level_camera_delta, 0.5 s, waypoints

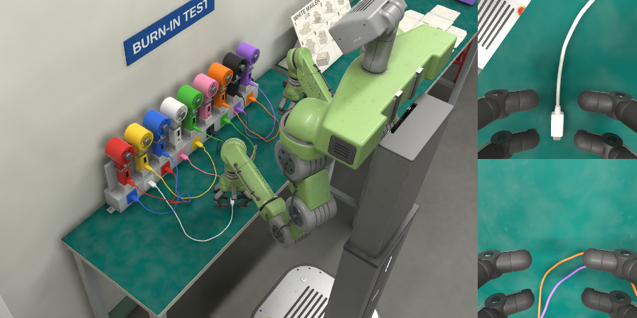R 247 1421 1583, 0 100 0, -61 0 -79, 38, tips 19 -27 130, 18 27 130, -18 27 130, -18 -28 130. L 21 1504 1198, 1 100 -2, -100 0 -2, 29, tips 18 23 131, 18 -22 131, -18 -22 131, -18 22 130. Base. Camera 1531, 2 73 68, 100 -3 0

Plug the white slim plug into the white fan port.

R500500500t500499500i500500500m500500500r500500500 L499530501501500500488t500495500i500506500m500506500r500494500 B500500500
